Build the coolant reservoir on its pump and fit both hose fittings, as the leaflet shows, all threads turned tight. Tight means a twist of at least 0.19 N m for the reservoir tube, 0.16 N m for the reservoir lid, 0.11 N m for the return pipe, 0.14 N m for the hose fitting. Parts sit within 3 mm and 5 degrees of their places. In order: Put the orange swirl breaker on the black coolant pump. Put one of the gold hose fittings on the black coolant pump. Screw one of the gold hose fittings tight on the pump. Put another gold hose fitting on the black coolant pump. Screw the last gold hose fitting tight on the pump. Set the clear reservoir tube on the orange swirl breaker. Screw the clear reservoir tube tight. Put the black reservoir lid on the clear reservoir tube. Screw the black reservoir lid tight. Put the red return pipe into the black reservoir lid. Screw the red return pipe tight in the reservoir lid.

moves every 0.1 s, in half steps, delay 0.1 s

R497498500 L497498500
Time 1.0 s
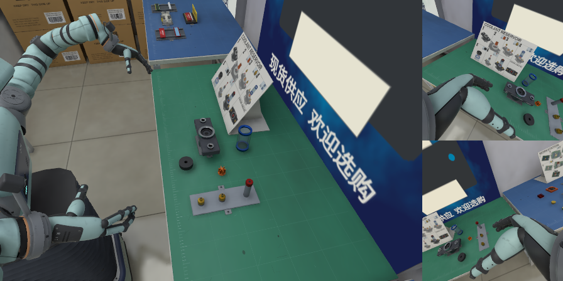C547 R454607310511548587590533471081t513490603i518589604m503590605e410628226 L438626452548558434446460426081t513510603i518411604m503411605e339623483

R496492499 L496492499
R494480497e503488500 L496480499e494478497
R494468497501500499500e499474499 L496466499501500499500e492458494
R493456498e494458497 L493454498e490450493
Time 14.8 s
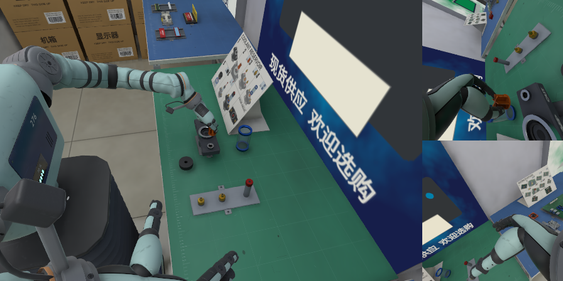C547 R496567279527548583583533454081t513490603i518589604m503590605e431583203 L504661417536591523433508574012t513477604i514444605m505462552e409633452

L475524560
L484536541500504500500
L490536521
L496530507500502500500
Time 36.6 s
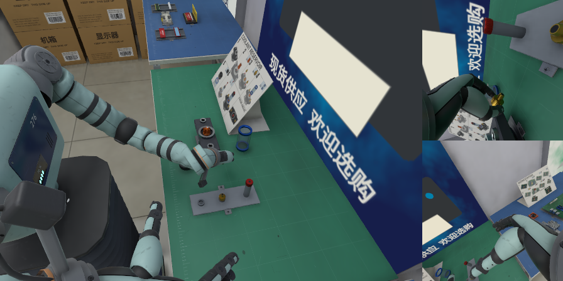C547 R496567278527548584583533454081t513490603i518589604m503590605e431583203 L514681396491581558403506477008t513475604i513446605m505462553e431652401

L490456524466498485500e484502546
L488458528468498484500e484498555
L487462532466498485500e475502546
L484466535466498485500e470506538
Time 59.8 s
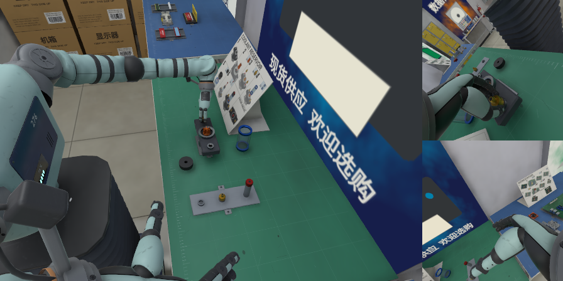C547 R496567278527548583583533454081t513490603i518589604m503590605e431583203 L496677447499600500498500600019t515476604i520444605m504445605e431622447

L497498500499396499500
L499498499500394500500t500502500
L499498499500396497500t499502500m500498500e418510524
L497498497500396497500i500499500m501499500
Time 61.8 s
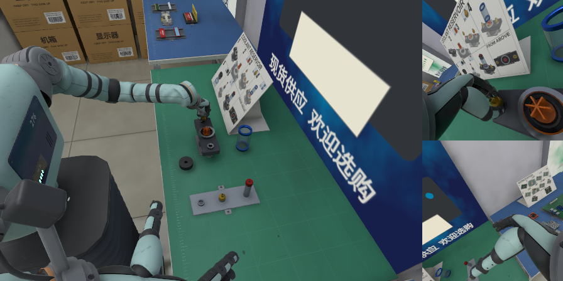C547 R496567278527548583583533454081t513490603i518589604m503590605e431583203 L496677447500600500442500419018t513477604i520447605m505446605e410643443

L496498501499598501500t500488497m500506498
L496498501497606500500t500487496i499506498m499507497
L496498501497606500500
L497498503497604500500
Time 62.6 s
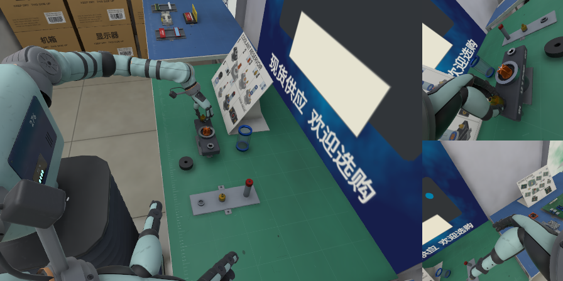C547 R496567278527548583583533454081t513490603i518589604m503590605e431583203 L495678447499600501411499546015t514474604i520446605m505446605e404625459

L500496503499606499500
L499496501499606499500t498489497
L499496501500602500500t498492497i499506498m500505498
L499494501501586501500t500497499i500502499m500502499
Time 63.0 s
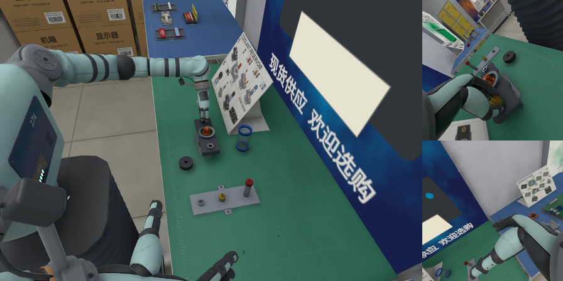C547 R496567279527548583583533454081t513490603i518589604m503590605e431583203 L495678447500600499481501598015t514474604i520446605m505446605e422623452

L499494501501558501500t501501500i500499500m500500499
L499494501501510501500t501501500i500499500m500499500
L497496500501464501500t500502500i500498500m500499500
L496498501500428500500t500503500i500498500m500498500
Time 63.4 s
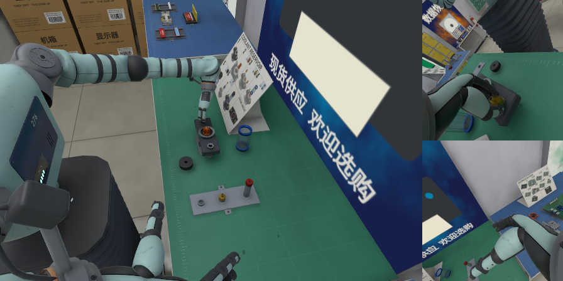C547 R497567278527548583583533454081t513490603i518589604m503590605e431583203 L496678447499600500506500600019t515476604i520444605m505445605e435620445

L496498501500406500500t500504500i500497500m500496500
L497498500500396497500t500503500m500497500
L499498499500394497500t500501500
L497498497499394499500t499502500i500498500m500499500
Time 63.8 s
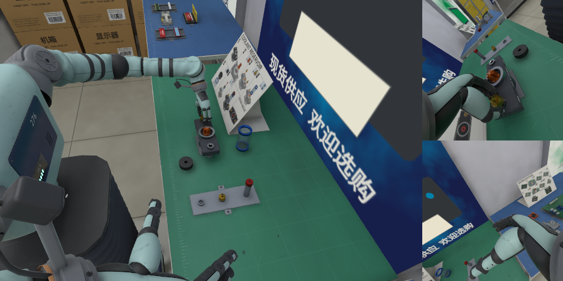C547 R496567279527548583583533454081t513490603i518589604m503590605e431583203 L495678447499600501440498580025t515479604i520441605m505441605e416625455

L497496497499394499500m501499500
L497498497500396497500t499502501
L497498497500396497500t499502501m501499500e473514498
L499498496500394497500
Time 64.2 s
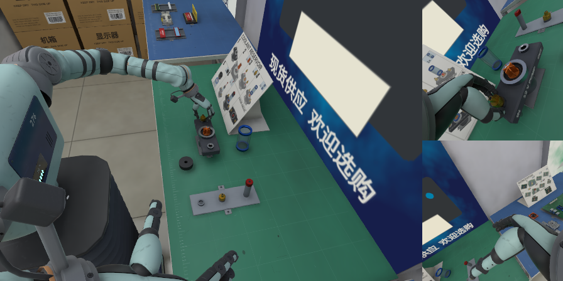C547 R496567279527548583583533454081t513490603i518589604m503590605e431583203 L495678447498600500401498513029t514481604i520440605m505440605e402623460

L501496499501394496500
L503494500503394497500
L500496500501396499500t500497500i500502500m500502500
L500496500501410499500t500495500i500504500m500504500
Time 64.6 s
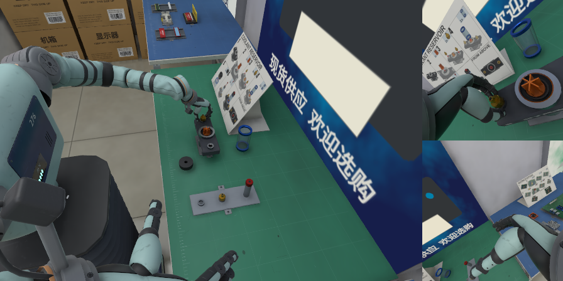C547 R496567279527548583583533454081t513490603i518589604m503590605e431582203 L495678447500600499422499438030t513482605i520440605m506440605e403632454

L500496500503430500500t500495500i500504500
L500496500503460500500t499495500i500504500m500504500
Lt499496500i500504500m500504500
L497498500t500501500i500504500m500504500
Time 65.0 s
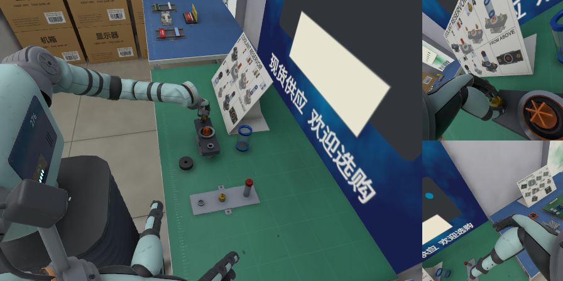C547 R496567278527548583583533454081t513490603i518589604m503590605e431582203 L496677447501600499454500411021t513477605i520444605m506444605e411641445

Lt500497499i499500500m499500500
L499498501501504501500t501492498i499502499m499502499
L497498500501526501500t501486496i499504498m500504498
L497498500500554500500t501486496
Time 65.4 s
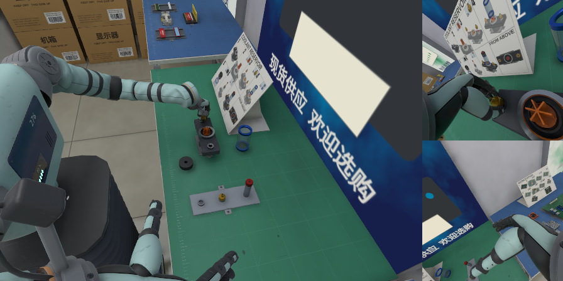C547 R496567279527548583583533454081t513490603i518589604m503590605e431583203 L496677447500600500451500413018t513476604i520446605m505446605e412641444

L497498503499580499500t501486496i500505499m500505498
L497498503497598500500i499506499
L497498503497604500500t500485496m500506498
L499498501497606500500i499507498m500507498
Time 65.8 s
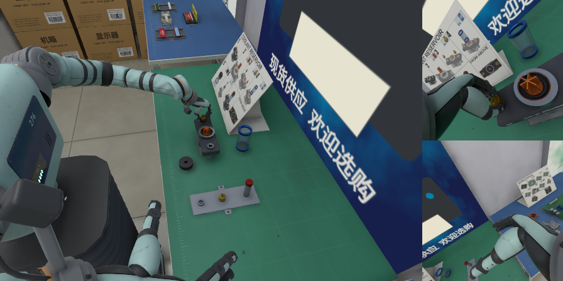C547 R496567279527548583583533454081t513490603i518589604m503590605e431583203 L495678447499600500409499459016t514474604i520446605m505446604e403632455

L497500500499606499500
L497498503499606499500
L499498504499606499500
L500498503499604499500
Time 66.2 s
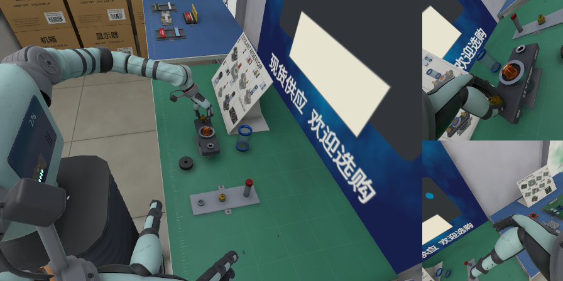C547 R496567279527548583583533454081t513490603i518589604m503590605e431582203 L495678447499600501407499537015t513474604i520446605m505446605e402621461

L500496503499606499500
L499496501497606500500
L499496501499606501500
L500496500500604500500t500490497i499506499m500506498
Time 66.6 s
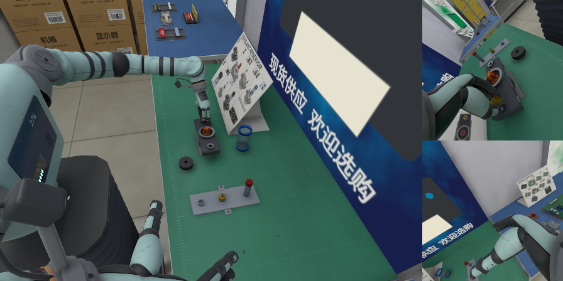C547 R496567279527548583583533454081t513490603i518589604m503590605e431582203 L495678447500600500461500592015t513474604i520446605m505445605e417622455

L500496500500586500500t500497499i500502499m500502499
L497496500500558500500t500501500i500499500m500499500
L497496500501510501500t500501500m500499500
L497496500501464501500t500502500i500498500m500498500
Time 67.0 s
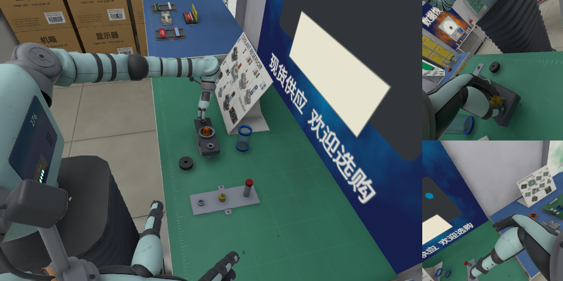C547 R496567278527548583583533454081t513490603i518589604m503590605e431583203 L496678447500600499513501599018t514475605i520445605m505445605e436618445

L496498501501428499500t500502500i500498500m500497500
L496498501501406499500t500506500i500494500m500495500
L497498500500398500500t499506500
L499498499499396499500i500497500m500498500
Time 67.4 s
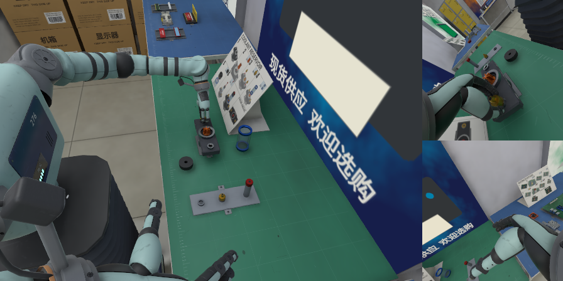C547 R496567279527548583583533454081t513490603i518589604m503590605e431583203 L495678447499600501457499590026t514479605i520441605m505441605e421622453

L499498499499394499500t499502500
L497496500500396497500
L497498497500396497500
L496498496500396497500
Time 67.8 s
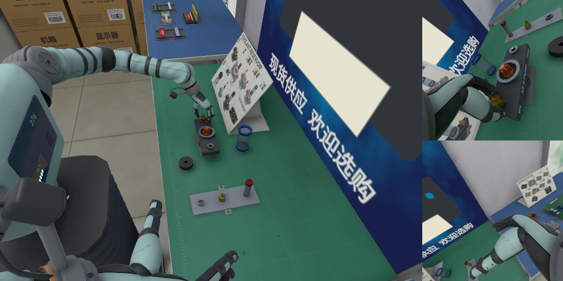C547 R496567279527548583583533454081t513490603i518589604m503590605e431583203 L495678447498600501406498533031t513482605i520439605m505439605e404620461

L499496496500396497500
L501496499501396496500e509554472
L501496501503394497500
L501496501501396499500t500496500i500503500m500503500
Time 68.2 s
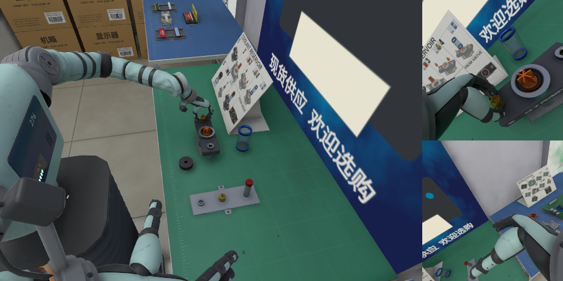C547 R496567279527548583583533454081t513490603i518589604m503590605e431582203 L495678447499600499410499456031t513482605i520439605m505439605e402625459

L501496499503412497500t500494500i500505500m500505500
L499496499504432499500m500505500
L497496500503460500500t500495500i500505500m500505500
Lt500496500i500505500m500505500
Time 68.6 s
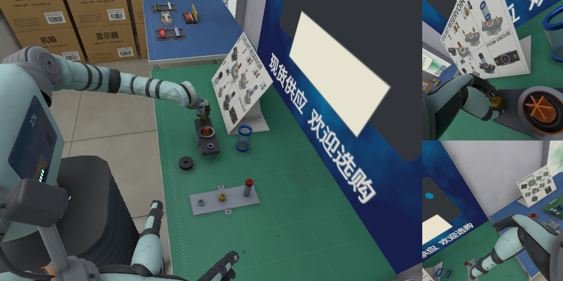C547 R496567279527548583583533454081t513490603i518589604m503590605e431582203 L495678447501600499450500413021t512478605i520443605m505444605e410636449

Lt500499500i499500500m500501500
Lt501494498i499501499m500502499
L499498501501504501500t501487496i499504498m500504497
L499498501500526500500t502484495i499507498m500506497
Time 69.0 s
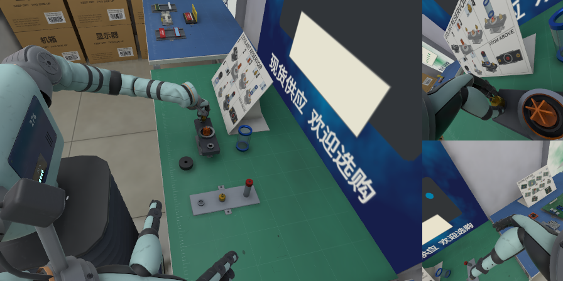C547 R496567279527548583583533454081t513490603i518589604m503590605e431583203 L495678447500600500452500412018t512476605i520445605m505446605e412637448

L499498501500554500500
L499498501500578500500t501484495i499506499m499506498
L499498501497596500500t501485495
L497498500497602500500
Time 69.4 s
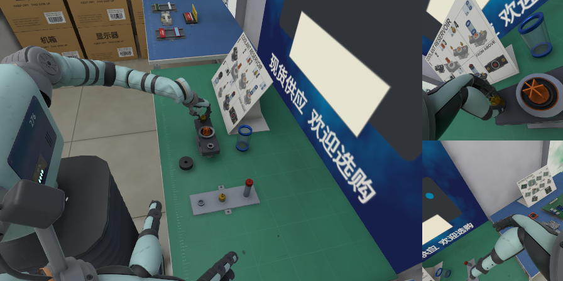C547 R496567278527548583583533454081t513490603i518589604m503590605e431583203 L495678447500600501418500443016t513475604i520446605m505447604e406632454

L497498500497604500500i499507498m500507498
L497498500497604500500
L497496503499602499500
L499496501499602499500
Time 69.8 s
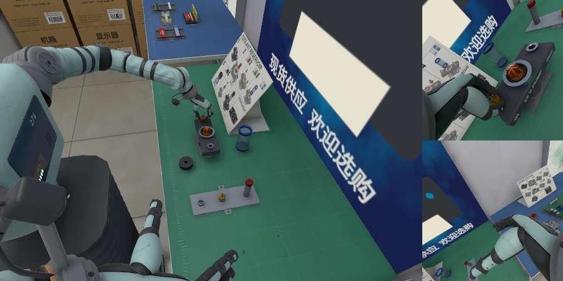C547 R496567279527548583583533454081t513490603i518589604m503590605e431582203 L495678447499600500402499517015t513474604i520446605m505447605e402620462

L499496501499602499500t499487496
L499496501499602499500
L499496501497602500500
L499496501499604501500
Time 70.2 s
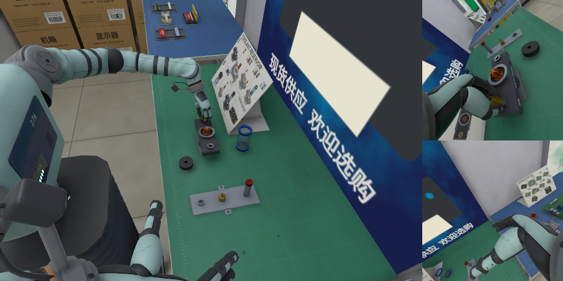C547 R496567279527548583583533454081t513490603i518589604m503590605e431583203 L495678447500600500442500581015t513474604i520446605m505446605e411620459

L500496500500600500500t499490497i499506498m500506498
L499494501500582500500t500497499i500502499m500502499
L497494500501558501500t500501500i500499500m500499500
L497494500503510500500i500499500m500499500
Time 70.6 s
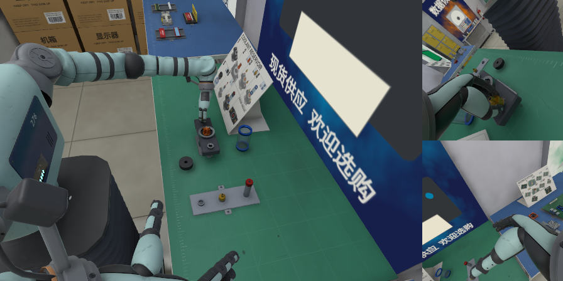C547 R496567279527548583583533454081t513490603i518589604m503590605e431583203 L496678447500600499505501600017t513474604i520445605m505446605e431619448

L497496500503464500500t500502500i500498500m500498500
L496498501501428501500t500502500i500497500m500498500
L496498501500404500500t500505500i500495500m500495500
L497498500499396499500t500505500i500497500
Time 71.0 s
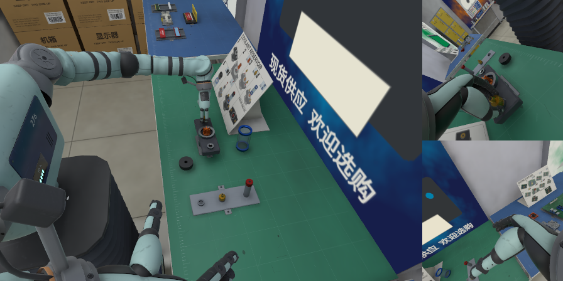C547 R496567279527548583583533454081t513490603i518589604m503590605e431583203 L496678447499600501481499598021t513477604i520443605m505444605e426620452

L497498500499396499500i500498500m501497500
L499498499500394497500
L497498497500394497500
L496496496499398499500
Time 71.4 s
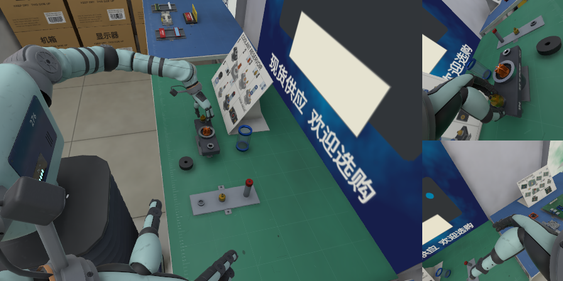C547 R496567279527548583583533454081t513490603i518589604m503590605e431583203 L495678447498600501417498556029t513481604i520440605m505440605e407620460

L499496496497402497500
L500498497500400497500
L501496499501396496500
L501494499503394497500
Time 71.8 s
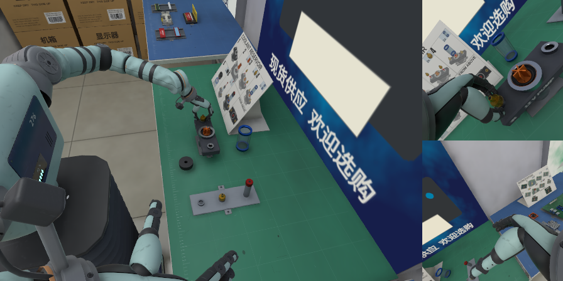C547 R496567279527548583583533454081t513490603i518589604m503590605e431582203 L495678447498600499404498473029t513481604i520439605m506440605e402620461

L501496499503396497500t500499500i500502500m500503500
L501496499503410497500t500496500i500505500m500505500
L499496499503430500500m500505500
L499496499503458500500t500496500i500505500m500506500
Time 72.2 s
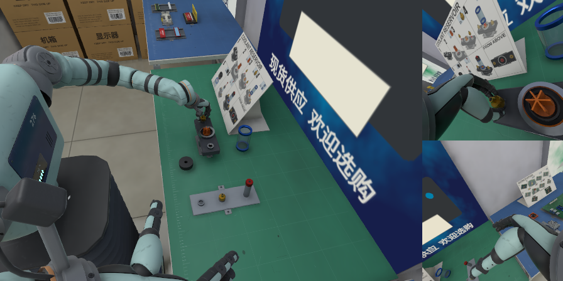C547 R496567279527548583583533454081t513490603i518589604m503590605e431582203 L495678447500600499445499417024t513480604i520442605m506443605e410631453

Lt500497500i500505500
Lt500497500
Lt500499500i500501500m500502499
L499496501500502500500t501492498i499503499m500505498
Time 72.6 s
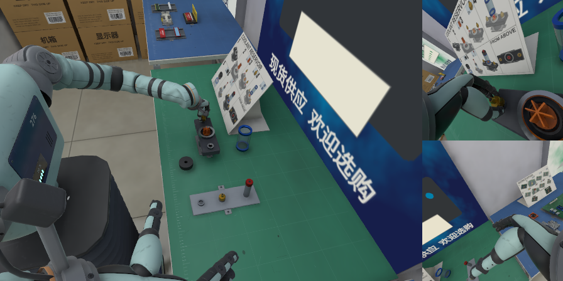C547 R496567279527548583583533454081t513490603i518589604m503590605e431583203 L495678447500600500455500411018t513477604i520446606m506446606e413634450

L497498500500524500500t502482494i498508497m499510495
L497498500500550500500t503473489i498513495m499513493
L497498500500576500500m499513494
L497498500497596500500t502473489i498514495m499514494
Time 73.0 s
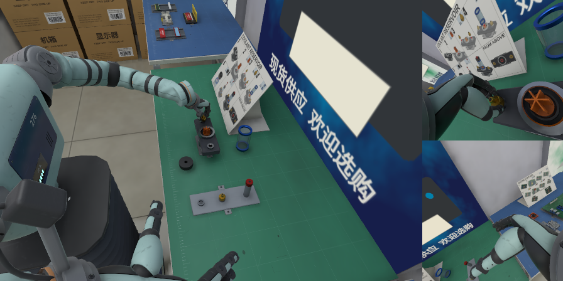C547 R496567278527548583583533454081t513490603i518589604m503590605e431583203 L495678447500600500433500425015t514475604i520448605m505448604e410631453

L497498500497606500500
L496498499497606500500
L496498501499604499500t501477491i498513496m501512495
L496498501499600499500t500480493i498511496m501510496
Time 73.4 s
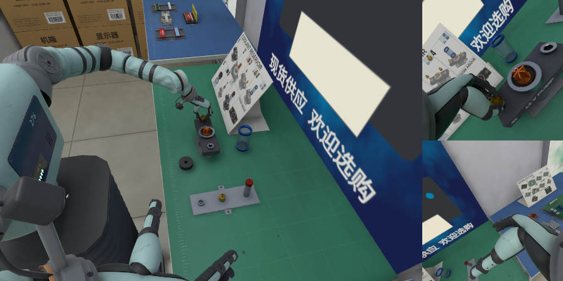C547 R496567279527548583583533454081t513490603i518589604m503590605e431583203 L495678447499600500400499495014t514474604i520447605m504448605e402620461

L497498503500600500500t499482493i499511496
L497498503500604500500t499484495i499510497m500509497
L499496501497606500500t498486495i499510497m500508497
L497496500497606500500i498509497
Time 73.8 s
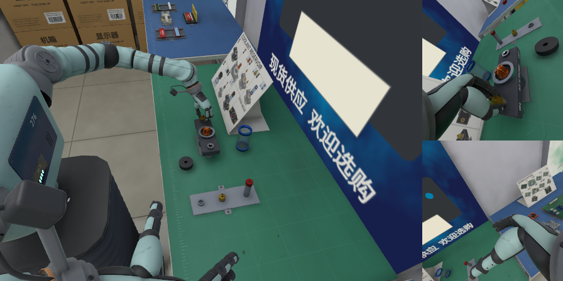C547 R496567278527548583583533454081t513490603i518589604m503590605e431583203 L496678447499600501419499558014t514474604i521447605m505448605e408617461

L497498500497606500500t498487495m500508497
L497496503500606500500t498489497i499507498m500507498
L497496503500590500500t499495499i500503499m500503499
L497496503501566501500t501500500i501500500m500501500
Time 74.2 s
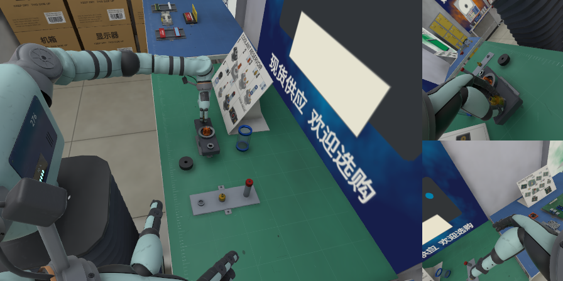C547 R496567279527548583583533454081t513490603i518589604m503590605e431583203 L496678447501600499485501599015t513474604i520446605m505447605e427619452

L496496501501520501500t501501500i500499500m500499500
L496496501501474501500t500502500i500499500m500499500
L494498503501434501500t500502500i499498500m500498500
L496498501500408500500t500504500i500496500m500496499
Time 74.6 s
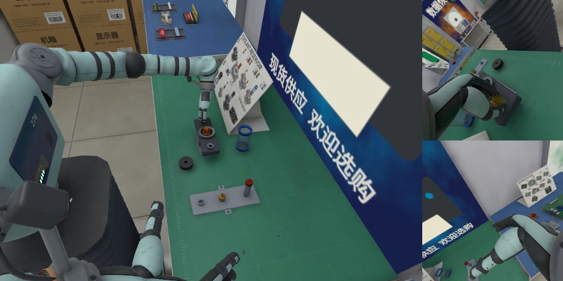C547 R497567278527548583583533454081t513490603i518589604m503590605e431583203 L496678447500600500503500600019t514476604i521445606m505445606e433618448

L497498500499398499500t499505500i499494500m500494499e402502554
L497498500499396499500m500494499
L496498499500396500500i499498500m500497500
L497498497501396499500
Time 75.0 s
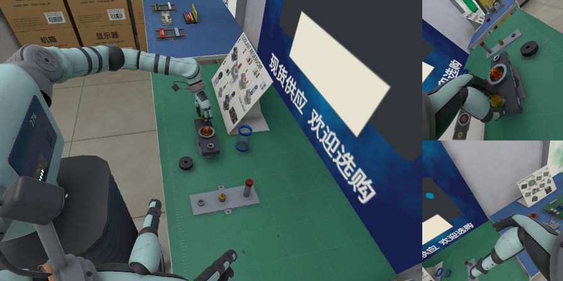C547 R496567279527548583583533454081t513490603i518589604m503590605e431583203 L495678447498600501428498569030t513481604i520439606m505438605e413618459

L499498496500400497500m500501500
L497496494499406496500e473508504
L497496494499404496500
L500496497500400497500i500502500
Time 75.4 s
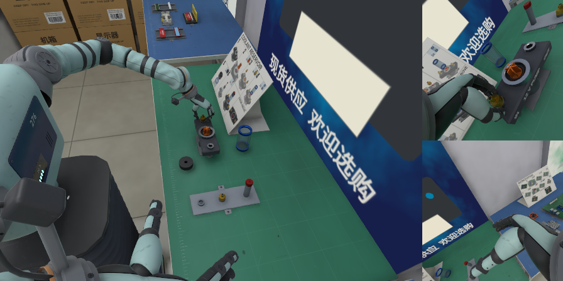C547 R496567279527548583583533454081t513490603i518589604m503590605e431583203 L495678447498600500400498502030t513482604i520439606m505439605e403614463

L503494500501406496500t500495500i500507499m500506500
L503496500503420497500t500489500i500512500m500511500
L501496499501448499500i500507500m500511500
L499496499501478499500t500496500i501500500m500505500
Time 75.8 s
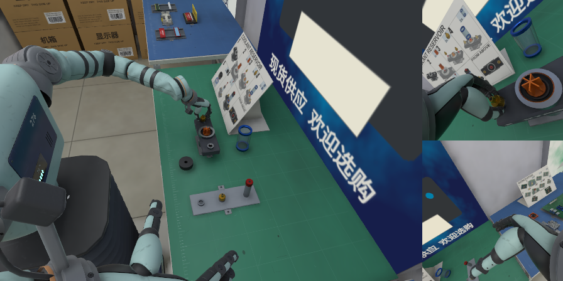C547 R496567279527548583583533454081t513490603i518589604m503590605e431583203 L496678447500600500418499442018t513477604i520446606m505446605e405624459

Lt501499499i500503499m500500499
Lt502485495i499510497m500506497
Lt504474490i497516495m500512494
L499496499500508500500t504472488i497517494m499514494
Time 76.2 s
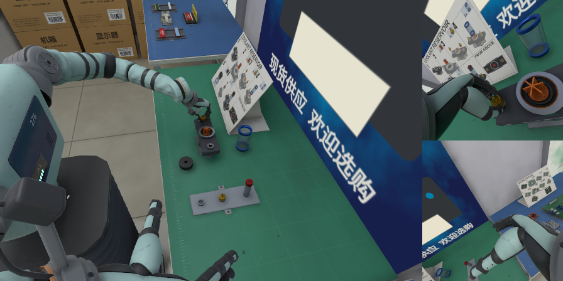C547 R496567279527548583583533454081t513490603i518589604m503590605e431583203 L495678447500600500421500438016t512476604i521447606m505447605e406625458

L499496499500522500500t504472488m499514493
L499496499500530500500t504471487
L497496500500532500500t505471487i497517493m500514493
L499496499500534500500t506470486i496518493m501515493
